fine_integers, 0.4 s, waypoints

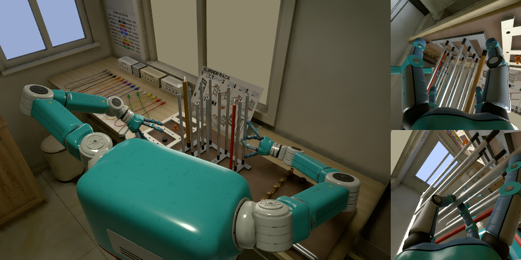R 544 -43 181, 10 99 0, -99 10 0, 5, tips 0 -9 123, 97 0 107, 0 9 123, -94 0 110. L 377 321 191, 23 -72 -66, 9 69 -72, 126, tips 0 73 123, 73 0 123, 0 -73 123, -73 0 123. Base. Camera -363 -321 946, 69 40 -61, 48 -88 -3
54351,-4328,18127,-11379,12580,11294,477,0,-869,12278,9731,0,10710,0,948,12317,-9424,0,11021,37727,32128,19127,-141,26547,-11513,12610,0,7268,12345,7301,0,12298,0,-7283,12335,-7300,0,12310,0,0,0

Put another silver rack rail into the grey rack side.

54383,-4245,16983,-11395,12578,11303,0,0,1647,10254,9207,0,11157,0,-2727,8989,-8555,0,11691,37695,32126,19137,-140,26547,-11513,12610,0,7259,12349,7236,0,12282,0,-7320,12306,-7225,0,12281,-2,-2,5
